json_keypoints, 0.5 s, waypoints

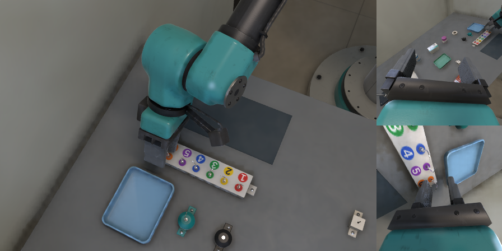R 921 -36 42, 44 27 -86, 73 45 52, 36. L 559 336 293, 97 -7 -25, -17 -89 -42, 94. Camera 968 188 656, -17 -35 -92, -83 55 -6
{"right": {"points": [868.7, -68.7, 144.5, 900.7, -48.7, 27.2, 941.8, -23.3, 56.3]}, "left": {"points": [443.3, 344.2, 322.6, 549.8, 285.5, 269.0, 568.9, 387.0, 317.2]}}

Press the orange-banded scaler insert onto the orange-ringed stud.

{"right": {"points": [878.8, -60.9, 142.3, 911.9, -41.2, 25.3, 952.4, -16.3, 54.2]}, "left": {"points": [443.2, 344.4, 322.0, 549.7, 285.7, 268.6, 568.9, 387.2, 316.8]}}
